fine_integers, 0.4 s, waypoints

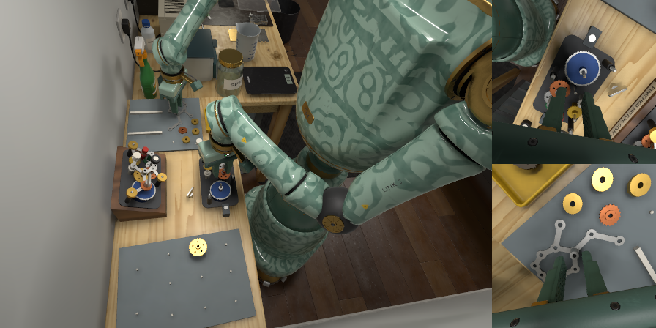R 446 -275 49, 1 0 -100, 48 88 1, 23. L 353 26 103, 1 0 -100, 98 20 1, 23. Base. Camera 449 394 731, -22 -50 -84, -97 23 12
44569,-27456,4854,7759,30374,79,2327,35322,2634,10326,19862,24258,178,2276,0,0,0

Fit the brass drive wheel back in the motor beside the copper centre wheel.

44605,-27411,4820,7758,30374,71,2327,41634,14883,8216,13170,28530,56,2276,-3,2,0
